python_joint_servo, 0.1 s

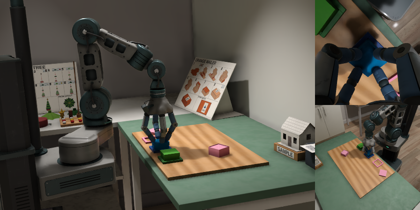R joints -45 72 -10 140 0 51 -104, 385 14 63, 0 0 -100, 22 98 0, 37, tips 0 -27 158, 28 0 158, 0 29 158, -28 0 158. Torso joints 483. Base. Camera -341 -1416 535, 44 87 -21, 89 -46 -6
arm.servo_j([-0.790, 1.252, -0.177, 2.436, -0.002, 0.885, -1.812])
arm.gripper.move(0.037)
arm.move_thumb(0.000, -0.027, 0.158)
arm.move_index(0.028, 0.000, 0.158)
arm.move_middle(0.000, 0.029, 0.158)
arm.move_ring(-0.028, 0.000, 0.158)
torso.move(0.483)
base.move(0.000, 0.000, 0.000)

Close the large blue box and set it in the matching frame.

arm.servo_j([-0.811, 1.278, -0.157, 2.431, -0.001, 0.868, -1.817])
arm.gripper.move(0.022)
arm.move_thumb(0.000, -0.023, 0.157)
arm.move_index(0.023, 0.000, 0.156)
arm.move_middle(0.000, 0.024, 0.156)
arm.move_ring(-0.022, 0.000, 0.156)
